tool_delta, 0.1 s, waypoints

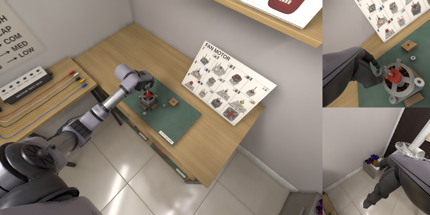R 430 587 -134, 12 94 32, 94 0 -35, 96, tips 15 -12 123, 26 105 124, 5 106 125, -16 106 122, -40 102 103. L -80 731 504, 0 100 -1, -71 -1 -70, 11, tips 15 -28 124, 22 -65 125, 5 -43 74, -11 -40 66, -27 -37 59. Base. Head 43 63. Camera 833, 0 89 45, 100 0 0

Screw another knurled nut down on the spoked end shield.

R501500499501500500500 L500500499501499464498t500497500i500502500m500500500r500500500l500500499 B501500500 E499500
